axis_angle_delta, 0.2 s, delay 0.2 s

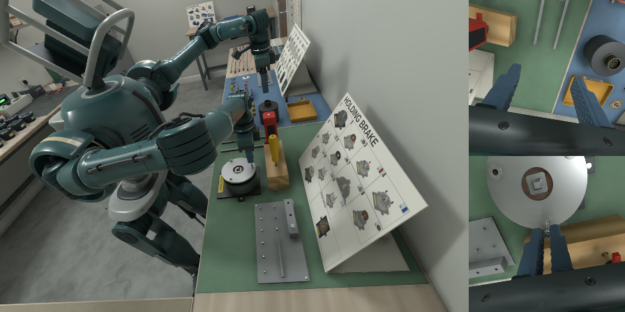R 390 49 119, 0 0 -100, -11 99 0, 10. L 445 282 265, 0 0 -100, -12 99 0, 62. Base. Camera 526 -527 637, -24 73 -64, 97 14 -20

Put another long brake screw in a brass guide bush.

right position: 0.0 0.0 -0.8; rotation: 0.90 -0.31 0.30 0.1; gripper: 0.0
left position: 0.0 0.0 0.0
